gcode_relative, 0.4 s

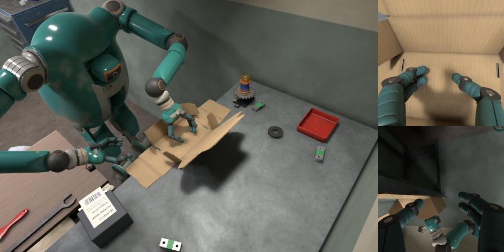R 320 -217 873, 41 79 -46, -89 46 0, 68, tips 0 -43 146, 12 42 146, -12 42 146. L 518 -54 871, 45 -2 -89, -26 -96 -11, 48, tips 0 30 143, 12 -35 147, -12 -35 147. Base. Camera 896 -593 1614, -38 57 -72, 88 46 -10

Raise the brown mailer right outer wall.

T1 G91 G1 X20.4 Y18.8 Z-48.6 A4.7 B-2.4 C-4.1 S68.4
T2 G91 G1 X0.0 Y0.0 Z0.0 A0.0 B0.0 C0.0 S73.7
T2 M100 (thumb) 0.0 3.0 -0.2
